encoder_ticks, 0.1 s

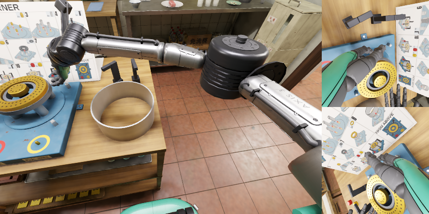R joints 94 -2 -88 70 66 -36 154, 565 299 179, 7 99 -11, 62 -13 -78, 28, tips 69 87 87, 31 125 112, 5 134 119, -25 121 117, -44 100 102. L joints 3 60 33 103 88 -85 119, 497 433 177, 61 -76 -24, -11 -38 92, 22, tips 69 -88 86, 31 -126 112, -1 -123 125, -18 -121 116, -45 -107 98. Torso joints 222. Base. Head -10 42. Camera 146 -13 426, 62 -13 -78, -17 -99 3
3113,2029,1048,2845,2804,1638,3795,28,69,87,87,31,125,112,5,134,119,-25,121,117,-44,100,102,2086,2736,2420,3219,3048,1081,3398,22,69,-88,86,31,-126,112,-1,-123,125,-18,-121,116,-45,-107,98,222,0,0,2048,1937,2531

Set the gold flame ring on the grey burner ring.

3123,2059,1064,2881,2817,1614,3805,28,69,87,87,32,125,112,5,134,119,-22,127,113,-45,106,98,2107,2757,2428,3206,3073,1058,3399,26,68,-87,87,31,-125,112,4,-133,119,-19,-125,114,-45,-107,98,222,0,0,2048,1937,2531
